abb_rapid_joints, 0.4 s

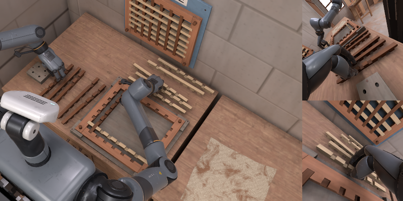R joints 43 18 -60 79 9 -68 68, 639 18 894, 6 0 -100, 100 2 6, 18, tips 17 30 124, 25 65 125, 6 64 124, -13 41 66. L joints 11 88 -31 99 128 -66 -92, 421 390 916, 0 -6 -100, -1 100 -6, 18, tips 16 -29 124, 25 -64 125, 6 -64 125, -13 -40 66. Torso joints 737. Base. Camera -75 -387 2264, 43 24 -87, 59 -81 7
T_ROB_R: MoveAbsJ [43.0,18.1,-59.7,79.5,8.5,-67.8,68.0], vmax, fine, tool0;
T_ROB_R: g_MoveTo 18.1;
T_ROB_R: Set_thumb [16.9,29.6,123.6];
T_ROB_R: Set_index [25.1,64.5,125.1];
T_ROB_R: Set_middle [5.6,63.9,124.2];
T_ROB_R: Set_ring [-13.1,40.6,66.3];
T_ROB_L: MoveAbsJ [11.2,87.5,-30.6,99.2,127.7,-65.7,-91.8], vmax, fine, tool0;
T_ROB_L: g_MoveTo 17.9;
T_ROB_L: Set_thumb [16.3,-29.4,124.0];
T_ROB_L: Set_index [25.0,-63.9,124.7];
T_ROB_L: Set_middle [5.6,-63.7,125.0];
T_ROB_L: Set_ring [-13.1,-39.8,66.3];
Set_torso [736.9];
Set_base [0.0,0.0,0.0];

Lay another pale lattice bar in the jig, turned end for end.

T_ROB_R: MoveAbsJ [43.0,17.8,-59.8,78.8,9.0,-67.5,67.8], vmax, fine, tool0;
T_ROB_R: g_MoveTo 7.5;
T_ROB_R: Set_thumb [16.9,34.6,123.6];
T_ROB_R: Set_index [24.1,57.5,125.1];
T_ROB_R: Set_middle [5.6,60.3,124.8];
T_ROB_R: Set_ring [-13.3,40.6,66.4];
T_ROB_L: MoveAbsJ [11.4,87.4,-30.8,99.2,127.4,-65.8,-91.5], vmax, fine, tool0;
T_ROB_L: g_MoveTo 17.7;
T_ROB_L: Set_thumb [16.3,-29.5,124.1];
T_ROB_L: Set_middle [5.6,-64.3,124.4];
T_ROB_L: Set_ring [-13.3,-39.8,66.4];
